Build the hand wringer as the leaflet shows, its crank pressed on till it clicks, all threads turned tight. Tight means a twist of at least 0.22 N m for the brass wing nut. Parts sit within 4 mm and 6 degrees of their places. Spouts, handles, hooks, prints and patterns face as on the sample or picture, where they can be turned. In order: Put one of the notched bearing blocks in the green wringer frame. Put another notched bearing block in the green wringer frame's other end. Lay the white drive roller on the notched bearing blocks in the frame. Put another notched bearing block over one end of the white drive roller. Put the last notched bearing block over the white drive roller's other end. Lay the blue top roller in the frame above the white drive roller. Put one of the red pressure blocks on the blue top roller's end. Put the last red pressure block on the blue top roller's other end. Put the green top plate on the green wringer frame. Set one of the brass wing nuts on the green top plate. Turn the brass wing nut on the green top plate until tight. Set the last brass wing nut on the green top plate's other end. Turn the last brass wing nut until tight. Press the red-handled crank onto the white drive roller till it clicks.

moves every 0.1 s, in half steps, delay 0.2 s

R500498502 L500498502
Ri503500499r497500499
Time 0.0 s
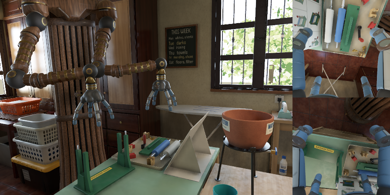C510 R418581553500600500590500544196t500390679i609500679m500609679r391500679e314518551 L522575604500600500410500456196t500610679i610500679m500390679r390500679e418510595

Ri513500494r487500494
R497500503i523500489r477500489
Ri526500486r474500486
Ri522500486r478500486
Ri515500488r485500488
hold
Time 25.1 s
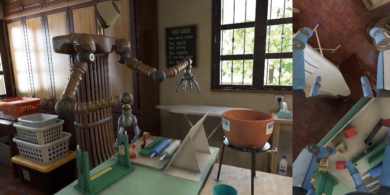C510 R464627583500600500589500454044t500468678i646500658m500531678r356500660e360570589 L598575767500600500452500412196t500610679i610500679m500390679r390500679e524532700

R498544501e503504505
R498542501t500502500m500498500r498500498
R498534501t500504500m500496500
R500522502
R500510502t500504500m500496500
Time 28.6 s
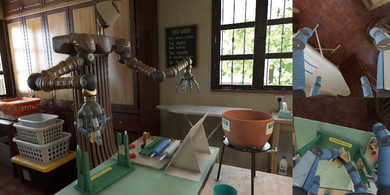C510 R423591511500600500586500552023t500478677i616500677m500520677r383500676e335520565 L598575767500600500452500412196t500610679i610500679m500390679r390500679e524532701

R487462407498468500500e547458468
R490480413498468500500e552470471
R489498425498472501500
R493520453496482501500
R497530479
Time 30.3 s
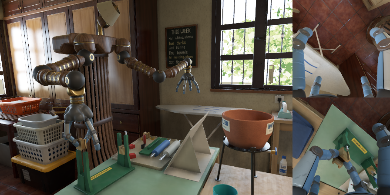C510 R419588480500600499562500579023t500478677i616500677m500520677r383500676e348512558 L598575767500600500452500412196t500610679i610500679m500390679r390500679e524532701

R500508502
R500510502
R499510504
R499508504
R499506504
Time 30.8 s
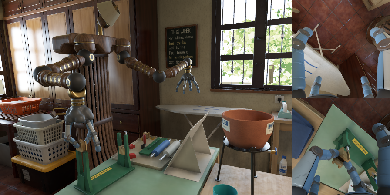C510 R420590480499600499561501579023t500478677i616500677m500520677r383500676e348513558 L599575767500600500452500412196t500610679i610500679m500390679r390500679e524532701

R499504504
hold
hold
hold
hold
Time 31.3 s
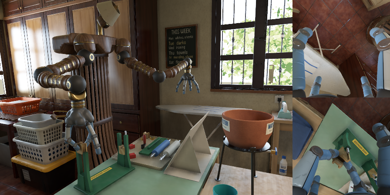C510 R420592480499600499561501579023t500478677i616500677m500520677r383500676e349515558 L599575767500600500452500412196t500610679i610500679m500390679r390500679e524532701

hold
R497496503
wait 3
R499520504
R499544504e516518500
R501566504e520528503
R500574502e524536504
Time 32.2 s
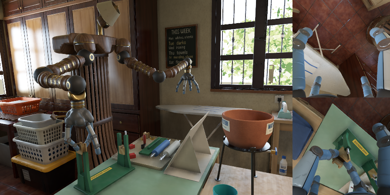C510 R419594480499600499561501579023t500478677i616500677m500520677r383500676e349515559 L599575767500600500452500412196t500610679i610500679m500390679r390500679e524532701

R500578502e525540506
R499572504e526536504
R499552504e522526503
R499530504498502500500t500509496m500488494
R499512504t500503499m500496498
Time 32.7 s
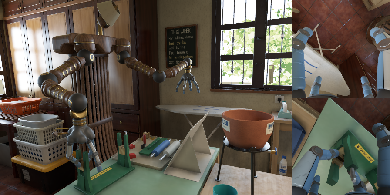C510 R420616480499600499561501579023t500478677i616500677m500520677r383500676e354526560 L599575767500600500452500412196t500610679i610500679m500390679r390500679e524532701

Rt500499500m500501500
Rm500501500
Rt500498499m500501499
Rt500498499m500502499
Rt500497500m500503500
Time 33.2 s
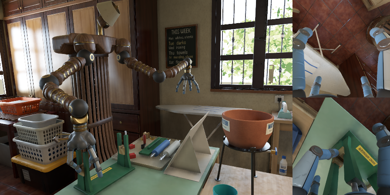C510 R420619480500600499562501579026t500476678i616500677m500522677r383500676e354527561 L598575767500600500452500412196t500610679i610500679m500390679r390500679e524532701

Rt500498500
R499492504t500498501i514500493m500504501r487500493
R499474504t500498501i517500491m500504501r483500491
R499448504t500497501i517500490m500504501r483500490
R503420505t500498501i513500491m500503501r485500490
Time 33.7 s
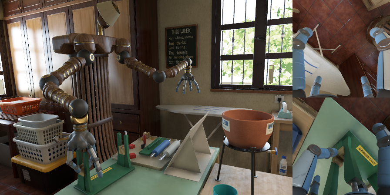C510 R420618480499600498562501579033t500473677i623500674m500526677r378500674e353526560 L599575767500600500452500412196t500610679i610500679m500390679r390500679e524532701

R508400508500502500500t500495501i511500492m500505501r487500490e495454486
R518394512500506500500t500495501i510500492m500505501r490500492e500446484
R529396517500508500500i507500493r494500495
R551414529502514500500t500498500
R569436539502520500500i504500496m500501500
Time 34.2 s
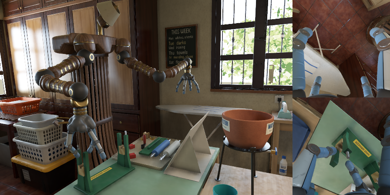C510 R422595482500600497564502577046t500467679i642500661m500532679r356500659e349514558 L598575767500600500452500412196t500610679i610500679m500390679r390500679e524532701

R583472547502524500500i503500497m500501500e551492483
R590506552502526500500i503500497e561508486
R592524555502526500500e564520491
R589530556500526500500i503500497e565526493
R585532557500526500500i506500494e565526495
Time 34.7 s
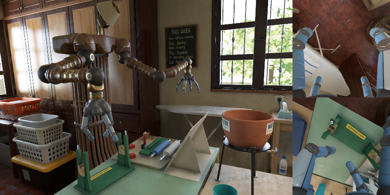C510 R443586493499600499579502562049t500466679i640500663m500534679r354500658e360514555 L599575767500600500452500412196t500610679i610500679m500390679r390500679e524532701

R585532559500528500500
R584530563500528500500
R583530565500526500500
R581532567500526500500e569526504
R579532566500526500500e568522506
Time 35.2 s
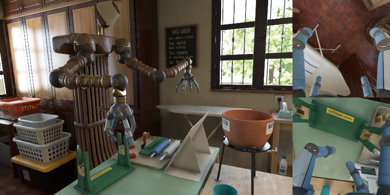C510 R465594507498600499591503541049t500466679i640500663m500534679r354500658e373520555 L599575767500600500452500412196t500610679i610500679m500390679r390500679e524532700

R578532570500526500500e568526510
R577532572500526500500e569528512
R575532572500526500500e572528515
R573532573500528500500e570526519
R573530575500528500500e567526522
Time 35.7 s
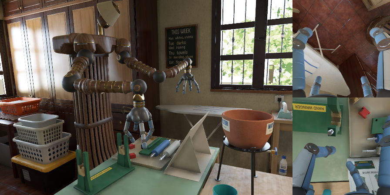C510 R489605527496600500599503515049t500466679i640500663m500534679r354500658e393528558 L599575767500600500452500412196t500610679i610500679m500390679r390500679e524532700

R570532576498526500500e571528523
R570532578498526500500e572528527
R569532580500526500500e573524530
R567530580500526500500e573522532
R565532581500526500500e572522536
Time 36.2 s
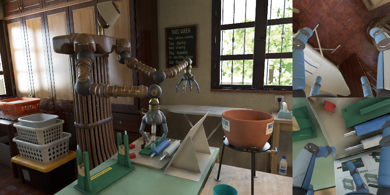C510 R509615547496600501599504488049t500466679i640500663m500534679r354500658e410535564 L599575767500600500452500412196t500610679i610500679m500390679r390500679e524532700

R565532581498526500500e571520540
R563530581498526500500e572520542
R561530580500526500500e572518544
R556528575500524500500e567516545
R543522562498518500500e553510537
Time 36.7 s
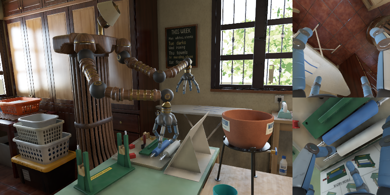C510 R525623566495600501594505466049t500466679i640500663m500534679r354500658e424540572 L599575767500600500452500412196t500610679i610500679m500390679r390500679e524532700

R529514544499512498500
R511506521500506498500
hold
hold
hold
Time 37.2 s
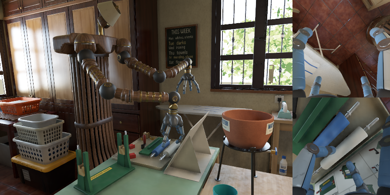C510 R536629580495600502587505452049t500466679i640500663m500534679r354500658e435543580 L599575768500600500452500412196t500610679i610500679m500390679r390500679e524532700

hold
R500498502
R500506502
R498524500
R496538499
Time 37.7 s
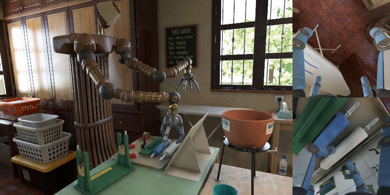C510 R536629580495600502587505452049t500466679i640500663m500534679r354500658e435543580 L599575768500600500452500412196t500610679i610500679m500390679r390500679e524532700

R496544499
R496538499
R496528499
R498516501
hold
